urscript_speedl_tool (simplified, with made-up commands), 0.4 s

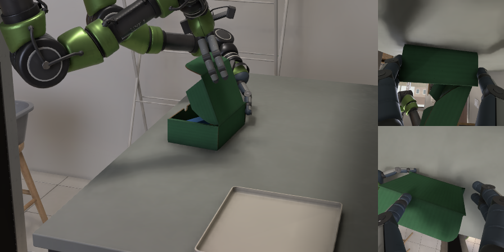R 76 368 1412, 38 92 5, -2 6 -100, 109, tips 0 -64 145, 12 63 147, -12 62 147. L 97 518 1555, -28 56 -78, 94 0 -34, 126, tips 0 74 145, 12 -71 147, -12 -77 145. Base. Camera 558, 1 35 94, 100 -2 0

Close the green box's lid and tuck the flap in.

right: speedl(in_tool([-0.010, -0.013, 0.003, 0.02, 0.03, 0.03]), a=5)
right: rq_move(33)
right: set_thumb([0.000, 0.000, 0.000])
right: set_index([0.000, 0.000, 0.000])
right: set_middle([0.000, 0.000, 0.000])
left: speedl(in_tool([0.000, 0.000, 0.000, 0.00, 0.00, 0.00]), a=5)
left: rq_move(21)
left: set_thumb([0.000, 0.000, 0.000])
left: set_index([0.000, 0.000, 0.000])
left: set_middle([0.000, 0.000, 0.000])
set_base([0.000, 0.000, 0.000])
